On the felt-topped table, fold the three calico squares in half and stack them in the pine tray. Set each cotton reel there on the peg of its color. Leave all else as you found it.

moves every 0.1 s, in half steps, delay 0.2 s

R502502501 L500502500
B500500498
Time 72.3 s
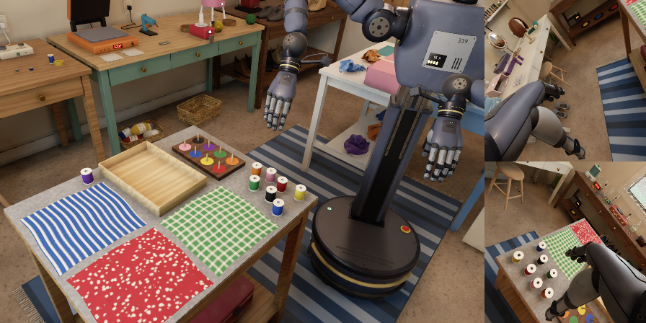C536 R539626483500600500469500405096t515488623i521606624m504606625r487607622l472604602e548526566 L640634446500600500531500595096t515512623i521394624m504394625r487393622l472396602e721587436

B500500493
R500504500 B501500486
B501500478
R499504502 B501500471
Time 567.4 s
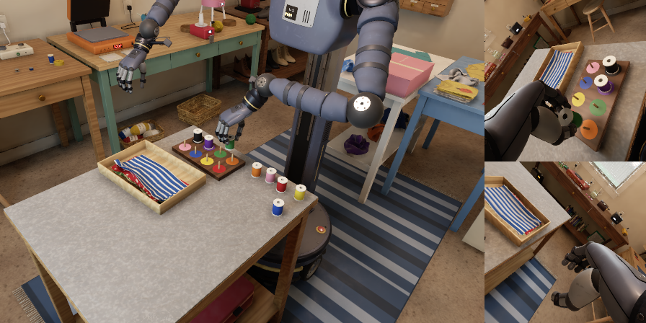C536 R406641552496600492455491411052t515513624i521580625m503580626r487580622l473583609e449553637 L497655499500600500598500521026t515476624i521434626m503435626r487441622l472439610e583602454

L481514526
L485514519
L491516512
L494514509
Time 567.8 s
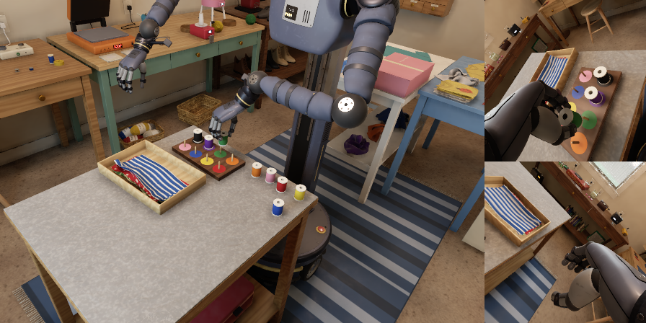C536 R406641552496600492455491411052t515513624i521580625m503580626r487580622l473583609e449553637 L492657505500600500598500521026t515476624i521434626m503435626r487441622l472439610e578604458

L499510504
hold
hold
L500502500
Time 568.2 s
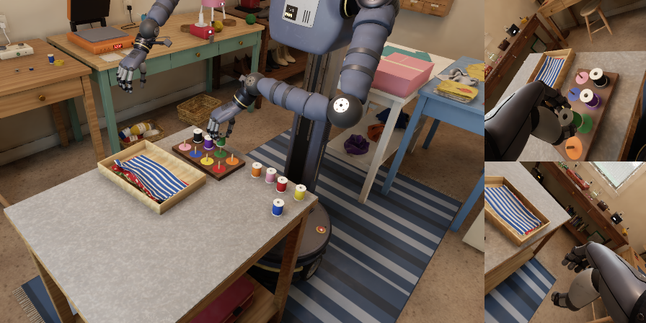C536 R406641552496600492455491411052t515513624i521580625m503580626r487580622l473583609e449553637 L490659507500600500598500521026t515476624i521434626m503435626r487441622l472439610e577606460

Le493494494
L500506500
L498510499
L498514499
L500512500
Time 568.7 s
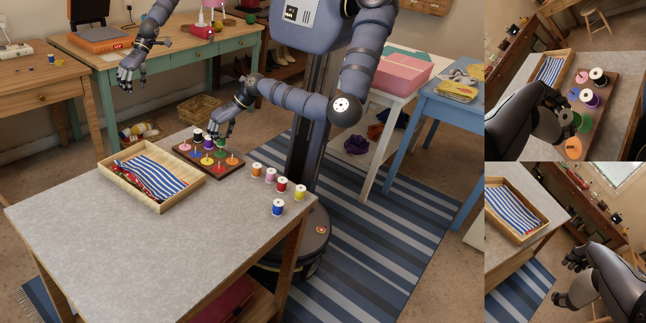C536 R406641552496600492455491411052t515513624i521580625m503580626r487580622l473583609e449554638 L490660507500600500598500521026t515476624i521434626m503435626r487441622l472439610e576606459

L500512500
L501512498
L500512500
L501514498
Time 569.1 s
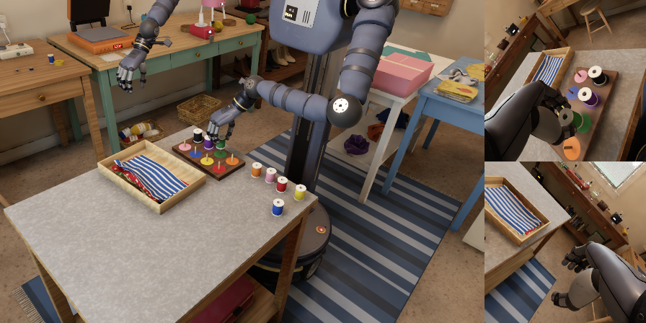C536 R406641552496600492455491411052t515513624i521580625m503580626r487580622l473583609e449554638 L490662507500600500598500521026t515476624i521434626m503435626r487441622l472439610e576606460

L500514500
L500512500
L500512500
L500512500
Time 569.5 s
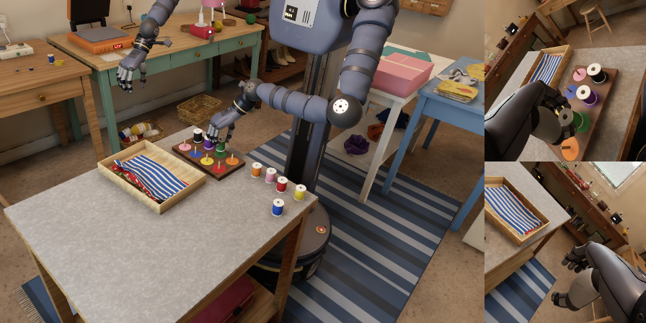C536 R406641552496600492455491411052t515513624i521580625m503580626r487580622l473583609e449554638 L490664507500600500598500521026t515476624i521434626m503435626r487441622l472439610e577607461

L500514500
L500514500
L500512500
L500512500t499490498m501505498
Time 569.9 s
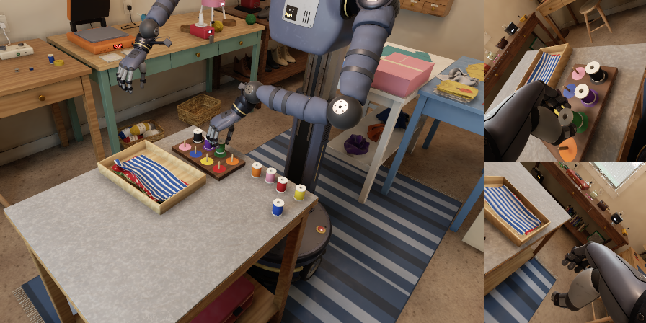C536 R406641552496600492455491411052t515513624i521580625m503580626r487580622l473583609e449554638 L490667507500600500598500521026t515476624i521434626m503435626r487441622l472439610e577608461

L500512500
L500512500
hold
hold
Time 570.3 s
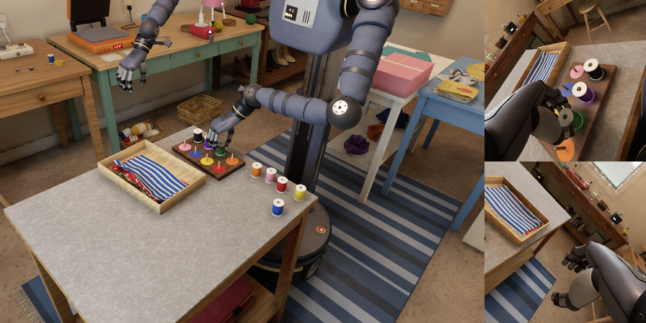C536 R406641552496600492455491411052t515513624i521580625m503580626r487580622l473583609e449554638 L490669507500600500598500521026t515476624i521434626m504435626r487441622l472439610e577608462

hold
Lt500494499i500503499m500503499
Lt500500499i500501500m500501500
Lt500502500i500498500m500498500r500498500l500498500
Lt500502500i500497500m500497500r500497500l500497500
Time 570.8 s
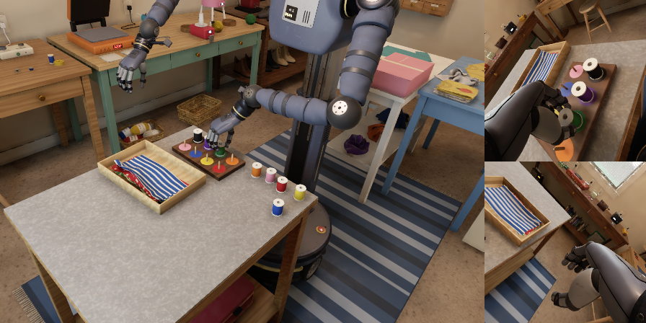C536 R406641552496600492455491411052t515513624i521580625m503580626r487580622l473583609e449554638 L490669507500600500598500521027t514477624i521434626m504435626r487441622l472439610e577609462

Lt500503500i500496500m500496500r500495500l500495500
Lt500506500i500492500m500491500r500490500l500488500
Lt500506500i500491500m500490500r500484500l500485500
Lt501504500m500493499
Ll500494499
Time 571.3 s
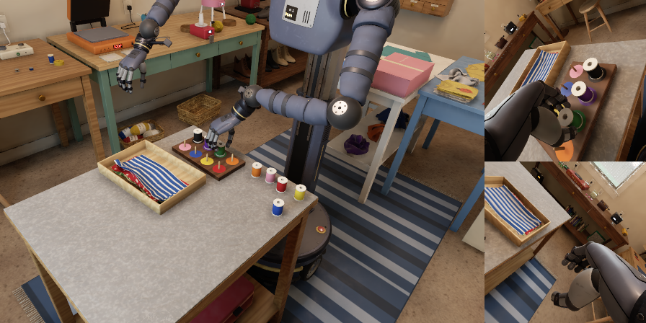C536 R406641552496600492455491411052t515513624i521580625m503580626r487580622l473583609e449554638 L490670507500600500598500521036t514481624i521429626m504429626r487435622l472432610e577609462

hold
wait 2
L500500500
L500492500
L501484498e495488488
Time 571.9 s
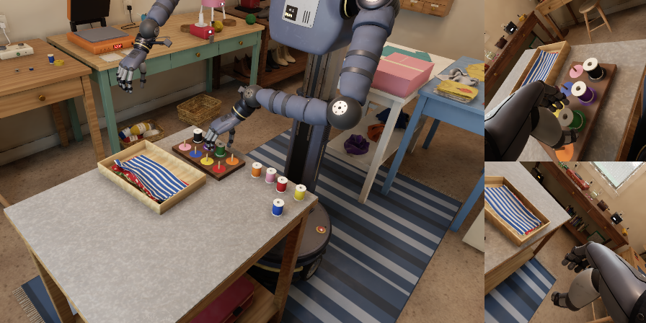C536 R406641552496600492455491411052t515513624i521580625m503580626r487580622l473583609e449554638 L490670507500600500598500521047t515485624i521422626m504422625r487422622l472420609e577609462

L501478498e493486486
L502474499
L506472500
L516474494
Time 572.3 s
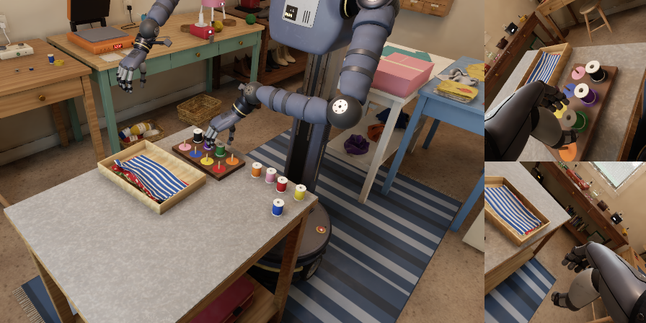C536 R406641552496600492455491411052t515513624i521580625m503580626r487580622l473583609e449554638 L490666507500600500598500521047t515485624i521422626m504422625r487422622l472420609e577607461

L529478485500498500500
L537484477
L540488474500498500500
L541494472500498500500e536482475
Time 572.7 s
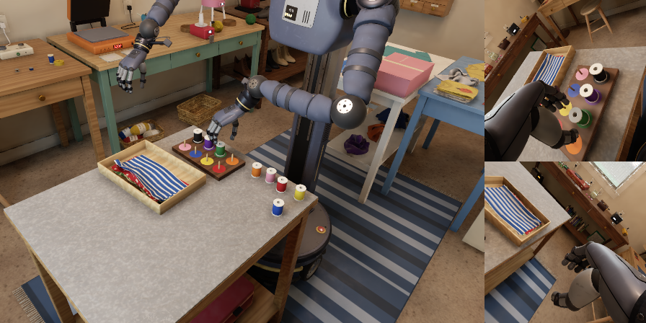C536 R406641552496600492455491411052t515513624i521580625m503580626r487580622l473583609e449554638 L494660505500600500598500522047t515485624i521422626m504422625r487422622l472420609e580605458

L540498474501496498500e537482477
L538502473501494498500e538486481
L538506475500494500500e541488486
L540508474500492500500e543488487
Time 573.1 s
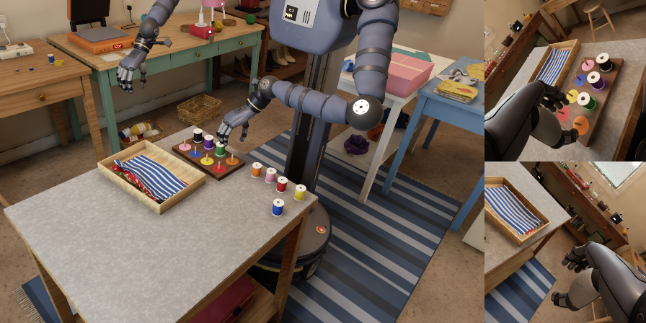C536 R406641552496600492455491411052t515513624i521580625m503580626r487580622l473583609e449554638 L503658499500600500597500524047t515485624i521422626m504422625r487422622l472420609e591602452

L540510474500492500500
L540512474500494500500
L540512474500496500500
L538514475500496500500
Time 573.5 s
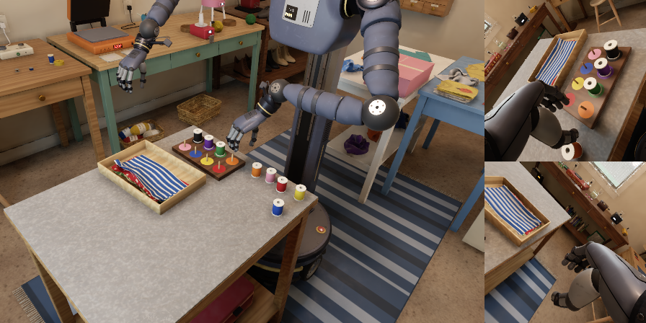C536 R406641552496600492455491411052t515513624i521580625m503580626r487580622l473583609e449554637 L511659493500600500596500529047t515485624i521422626m504422625r487422622l472420609e598601451

L535516478
L530516479
L526514482
L520514489
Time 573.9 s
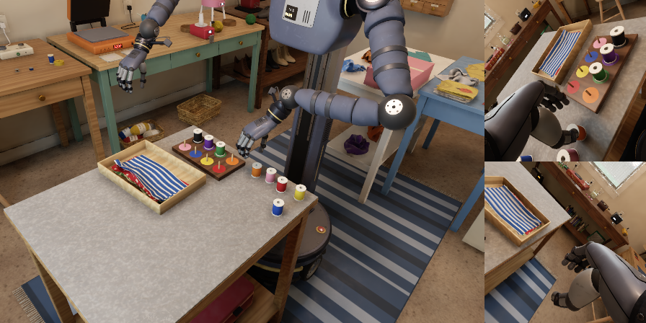C536 R406641552496600492455491411052t515513624i521580625m503580626r487580622l473583609e449554637 L520662487500600500595500532047t515485624i521422626m504422625r487422622l472420609e609598449

L512512493
L508510494
hold
hold
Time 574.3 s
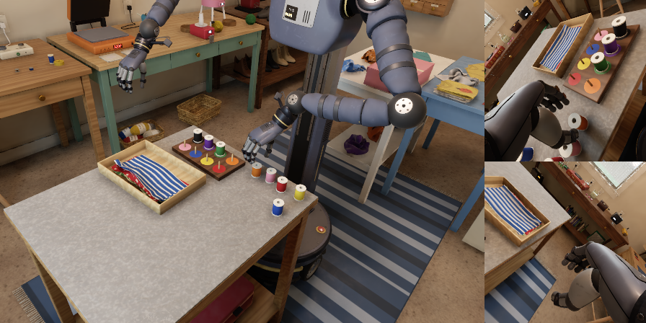C536 R406641552496600492455491411052t515513624i521580625m503580626r487580622l473583609e449554637 L523664485500600500595500532047t515485624i521422626m504422625r487422622l472420609e612597449

hold
L500510500e495498497
L500520500e494500498
L500522500e496502501
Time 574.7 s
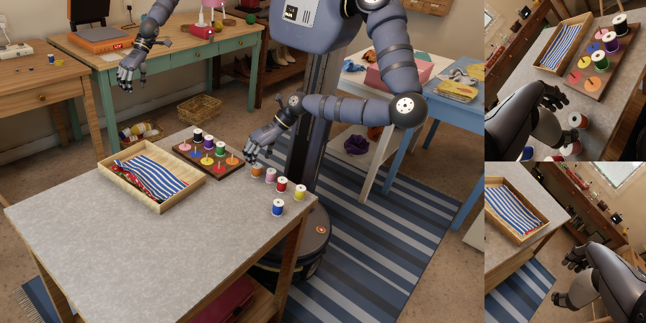C536 R406641552496600492455491411052t515513624i521580625m503580626r487580622l473583609e449554638 L524665485500600500595500532047t515485624i521422626m504422625r487422622l472420609e612597449

L500522500
L500522500
L502522501
L502522501
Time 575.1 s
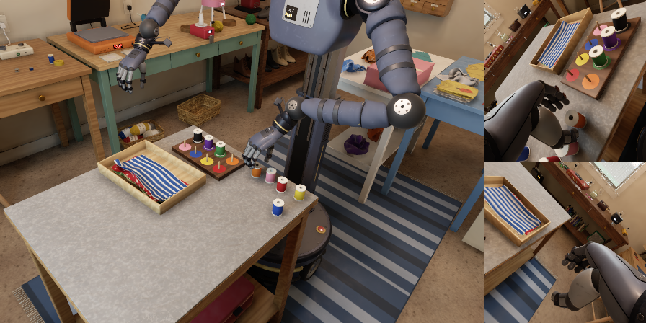C536 R406641552496600492455491411052t515513624i521580625m503580626r487580622l473583609e449554638 L523669485500600500595500532047t515485624i521422626m504422625r487422622l472420609e612597449

L500522500
L498518499
L500514500
hold
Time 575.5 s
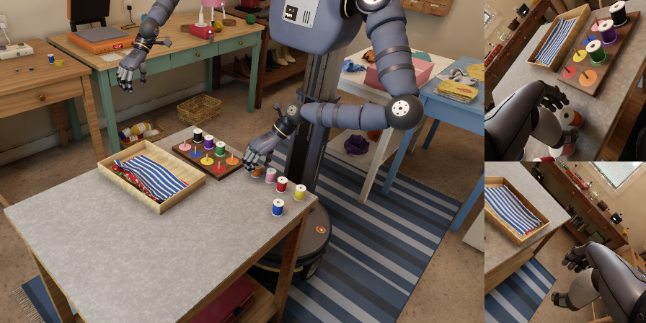C536 R406641552496600492455491411052t515513624i521580625m503580626r487580622l473583609e449554638 L524673485500600500595500532047t515485624i521422626m504422625r487422622l472420609e612599451

hold
L500502500
Lt500494500i500506500m500505500r500505500l501506500
hold
Lt500494500i500506500m500505500r500505500l500506500
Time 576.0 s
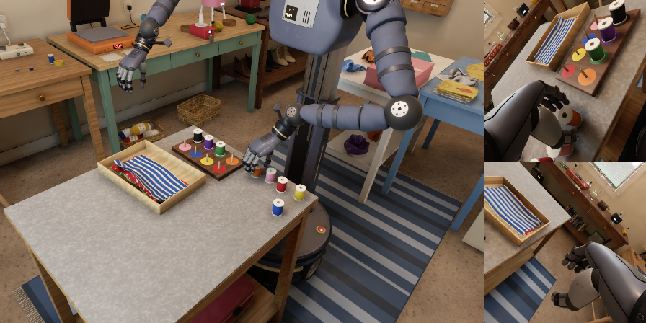C536 R406641552496600492455491411052t515513624i521580625m503580626r487580622l473583609e449554638 L524674485500600500595500532045t515483624i521424626m504423625r487423622l472421609e611600451

Lt500496500i500506500m500505500r500505500l500506500
Lt500496500i500506500m500504500r500505500l500505500
Lt500496500i500506500m500505500r500505500l500505500
Lt500496500i500506500m500504500r500505500l500505500
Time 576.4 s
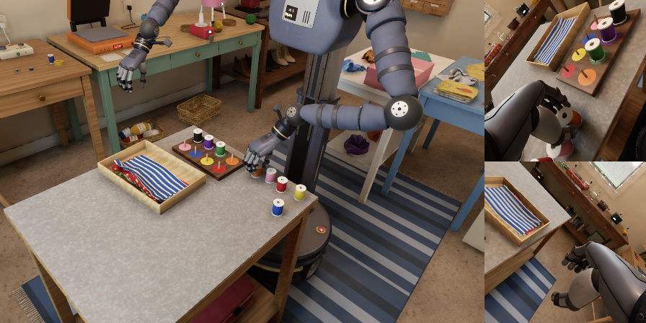C536 R406641552496600492455491411052t515513624i521580625m503580626r487580622l473583609e449554638 L524674485500600500595500532032t515477624i521431626m504430625r487429622l472429609e611600451

Lt500501500i500501499m500505500r500505500l500505500
Lm500505500r500505500l500505500
Lt500494499i499505499m500499500r500506500l500504500
Lt501487498i499508499m500499500
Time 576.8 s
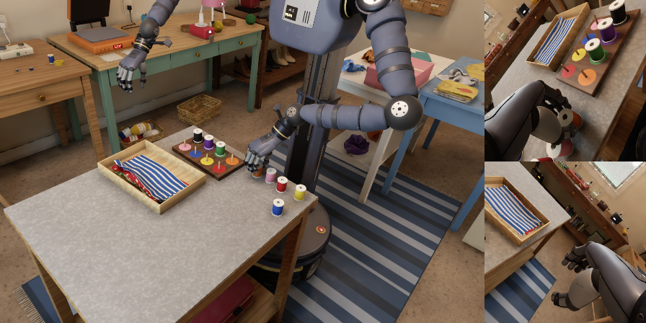C536 R406641552496600492455491411052t515513624i521580625m503580626r487580622l473583609e449554638 L523674485500600500595500532029t515478625i522434626m504434625r487435622l472435609e611600451

Lt501486497m500500499
Li500508498m500503499l500501500
hold
Li500509498
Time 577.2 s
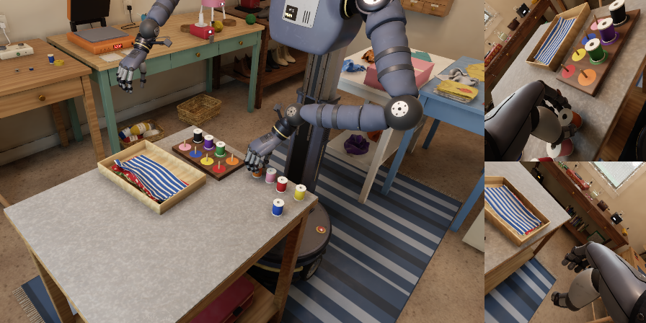C536 R406641552496600492455491411052t515513624i521580625m503580626r487580622l473583609e449554638 L524674485500600500595500532026t515475624i521435626m504433625r487440622l472438609e611600451

hold
hold
L500498500t501488497i499510497
L500490500t501487497
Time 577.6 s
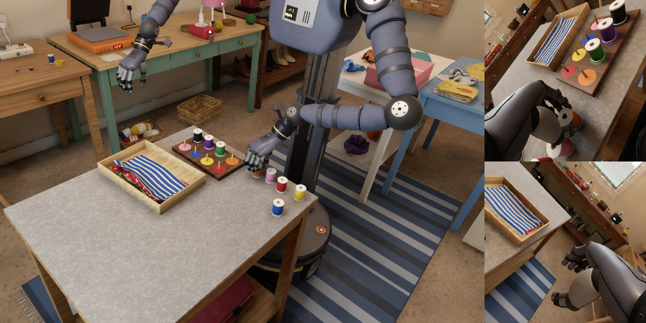C536 R406641552496600492455491411052t515513624i521580625m503580626r487580622l473583609e449554638 L524674485500600500595500532026t515475624i522435626m504434625r487441622l472439609e611600451

L500480500
L500472500
L498466499t502486497m501503499
L496462501i499510497
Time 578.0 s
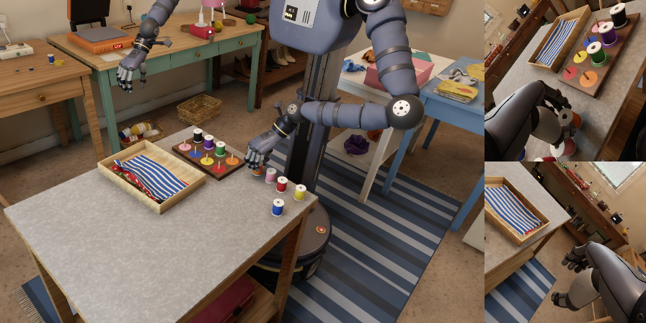C536 R406641552496600492455491411052t515513624i521580625m503580626r487580622l473583609e449554638 L524671485500600500595500532026t514475624i522435626m504434625r487441622l472439609e612599451

L490460506m500504499e487484486
L483462510i499511497e476490487
L475466514t502485497e469496492
L471472517
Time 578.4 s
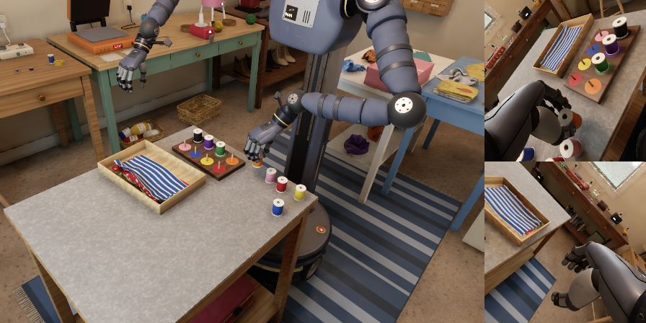C536 R406641552496600492455491411052t515513624i521580625m503580626r487580622l473583609e449554638 L522662486500600500595500532026t515475624i521435626m504434625r487441622l472439609e611596448

L466480518
L464488519
L461496521500502500500
L459504522500504500500
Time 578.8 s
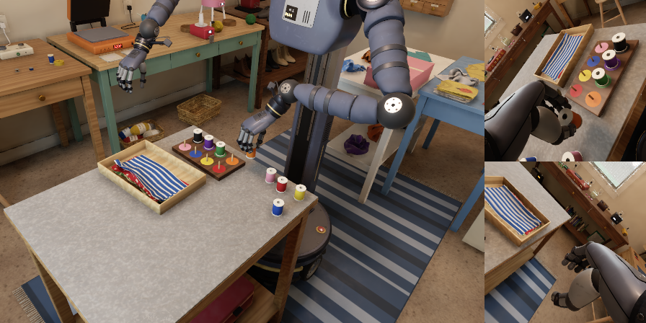C536 R406641552496600492455491411052t515513624i521580625m503580626r487580622l473583609e449554638 L516656489500600500595500532026t515475625i521435626m504434625r487441622l472439609e604597448

L459510522500504500500
L463512521
L469514516500502500500
L475514514e471504507
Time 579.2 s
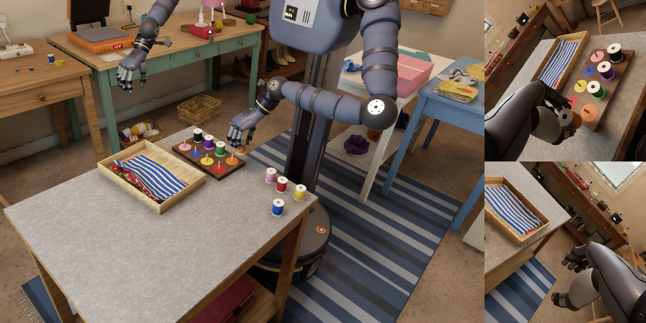C536 R406641552496600492455491411052t515513624i521580625m503580626r487580622l473583609e449554638 L507657494500600500596500529026t515475625i521435626m504434625r487441622l472439609e595601451

L483512510e476502504
L488510507e485502502
L493506504
hold
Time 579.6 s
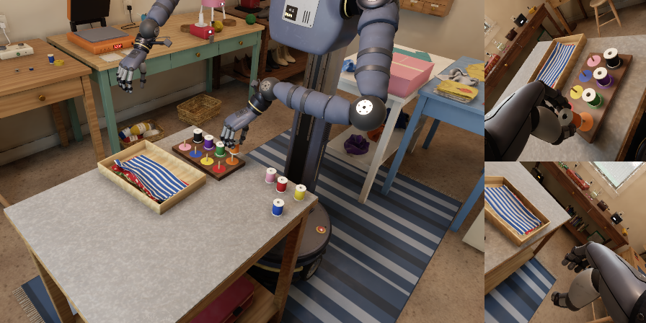C536 R406641552496600492455491411052t515513624i521580625m503580626r487580622l473583609e449554638 L502659497500600500596500529026t515475625i521435626m504434625r487441622l472439609e589603453

hold
hold
L501508498499500504500
L502512499498500506500
L502514501498500506500
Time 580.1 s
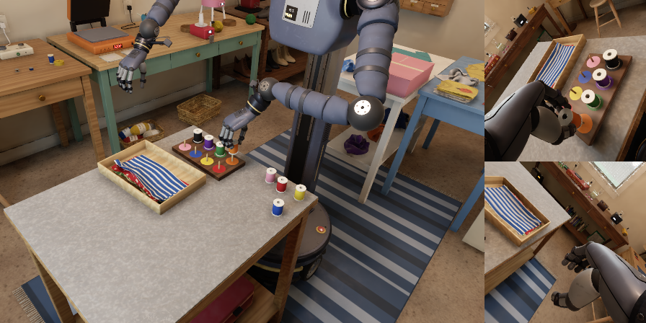C536 R406641552496600492455491411052t515513624i521580625m503580626r487580622l473583609e449554638 L501659497500600500596500529026t515475625i521435626m504434625r487441622l472439609e588603453

L502512501498500506500
L500512500
L500514500499500502500
L500514500
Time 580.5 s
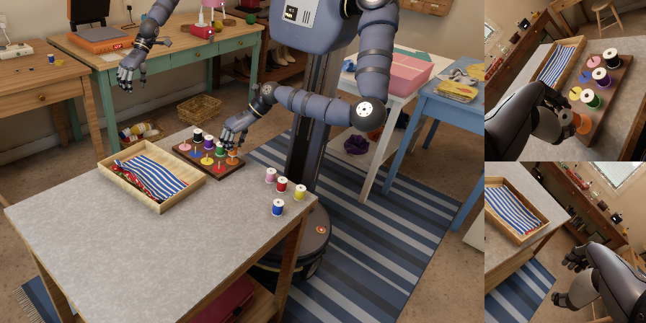C536 R406641552496600492455491411052t515513624i521580625m503580626r487580622l473583609e449554638 L502662497496600499596504529026t515475625i521435626m504434625r487441622l472439609e590604454

L501512498
L501512498
L500514500t503485496i499512496
L500514500
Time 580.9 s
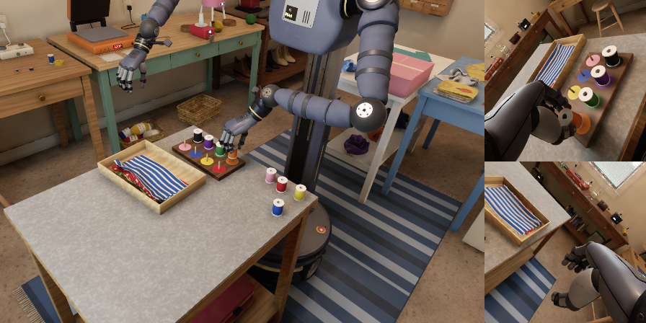C536 R406641552496600492455491411052t515513624i521580625m503580626r487580622l473583609e449554638 L501664497495600499596505529026t515475625i521435626m504434626r487441622l472439609e591605455

L498512499
L498512499
L500512500
L500512500
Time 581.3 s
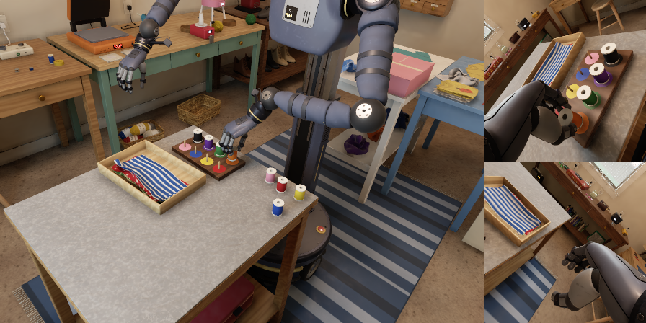C536 R406641552496600492455491411052t515513624i521580625m503580626r487580622l473583609e449554638 L501666497495600499596505529026t516475624i521435626m504434625r487441622l472439609e591606456

L500514500
L500514500
L500512500
L500508500
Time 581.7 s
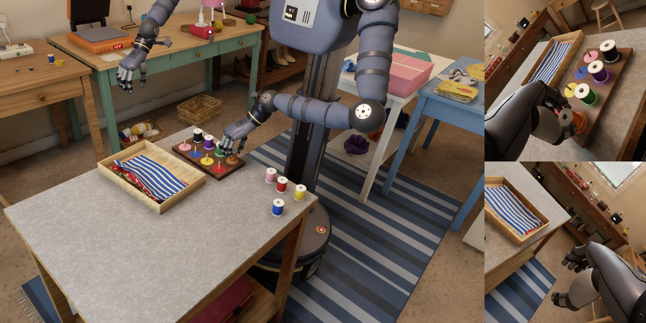C536 R406641552496600492455491411052t515513624i521580625m503580626r487580622l473583609e449554638 L501669497495600499596505529026t516475624i521435626m504434625r487441622l472439609e591607457

hold
Lt501486497
hold
Lt500489498i499509498m501502499
Lt500496499i500503499m500501499
Lt500501500i500499500m500499500r500499500l500499500
Lt500502500i500498500m500498500r500497500l500497500
Lt500503500i500497500m500497500r500496500l500496500
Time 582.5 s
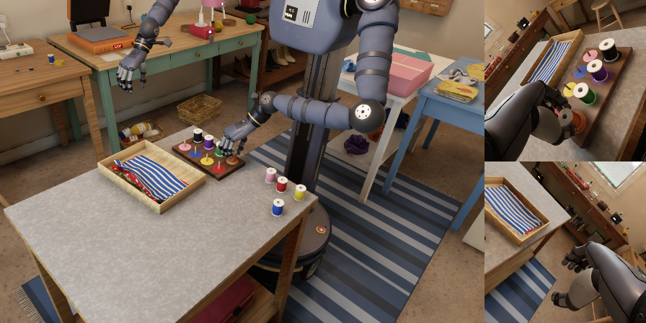C536 R406641552496600492455491411052t515513624i521580625m503580626r487580622l473583609e449554638 L501669497495600499596505529027t515476624i521434626m504434625r487441622l472439609e591607457

Lt500504500i500496500m500496500r500495500l500495500
Lt500509500i500489500m500490500r500487500l500485500
Lt500506500l500487500
Lt500503500i500494499r500489500l500489500
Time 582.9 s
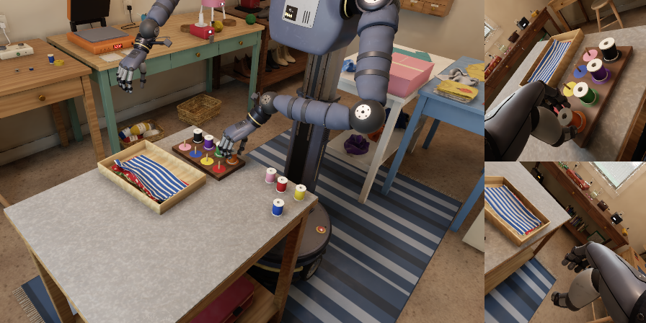C536 R406641552496600492455491411052t515513624i521580625m503580626r487580622l473583609e449554638 L501670497495600499596505529035t515480624i521430626m504430625r487435622l472434609e591607457

hold
hold
hold
L500500500l501500500
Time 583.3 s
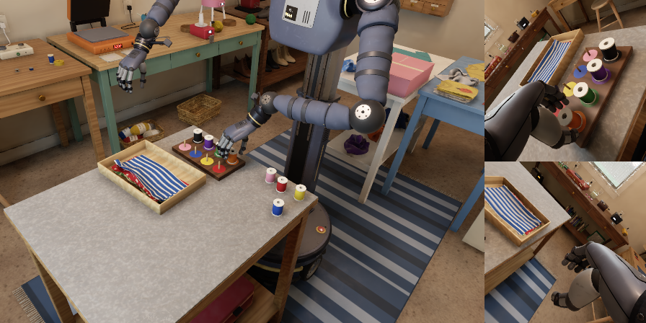C536 R406641552496600492455491411052t515513624i521580625m503580626r487580622l473583609e449554638 L501670497495600499596505529047t515485624i521422625m504422625r487422622l472420609e591607457

L500494500
L500488500
L500480500e495486488
L502476499
L505476497501500498500
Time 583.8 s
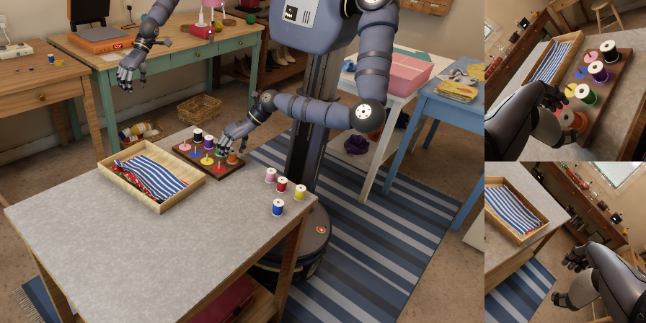C536 R406641552496600492455491411052t515513624i521580625m503580626r487580622l473583609e449554638 L501668497495600499596505529047t515484624i521422625m504422625r487422622l473420609e591607457

L509478496501500496500
L521480491502500494500
L536484483502500492500
L541488478
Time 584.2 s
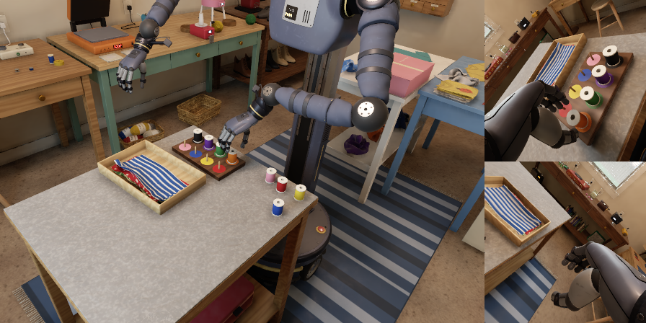C536 R406641552496600492455491411052t515513624i521580625m503580626r487580622l473583609e449554637 L504661496498600499596503529047t515484624i521422625m504422625r487422622l473420609e592604454

L541490478501502498500
L541494478500504500500e540472476
L539498477500504500500
L539504477500504500500
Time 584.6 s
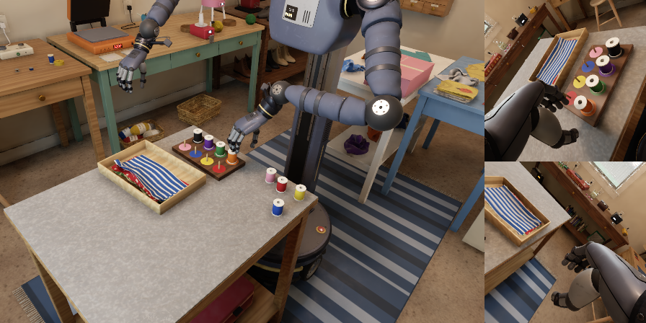C536 R406641552496600492455491411052t515513624i521580625m503580626r487580622l473583609e449554637 L513659491500600500596500527047t515484624i521422625m504422625r487422622l473420609e601599449

L541508480500506500500
L541510478500508500500
L541512478500506500500
L541514478500504500500
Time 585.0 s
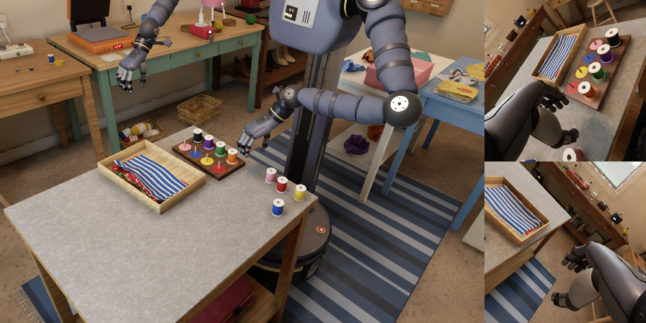C536 R406641552496600492455491411052t515513624i521580625m503580626r487580622l473583609e449554638 L521659486499600499597501523047t515484624i521422625m504422625r487422622l473420609e610594446

L539514477500504500500
L537514479
L534514482
L529514485e522476494
